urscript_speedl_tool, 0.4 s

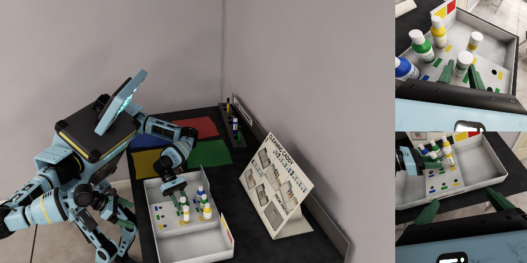R -290 1063 1085, 76 64 13, 17 0 -99, 110. L -85 1135 1212, 45 57 -69, -84 1 -54, 35. Base. Camera 1216, -1 53 85, 100 2 0

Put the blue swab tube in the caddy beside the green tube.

speedl(in_tool([0.000, 0.000, 0.000, 0.00, 0.00, 0.00]), a=5) # right
rq_move(0) # right
speedl(in_tool([0.002, 0.000, -0.005, 0.00, 0.00, 0.00]), a=5) # left
rq_move(175) # left
set_base([0.000, 0.000, 0.000])
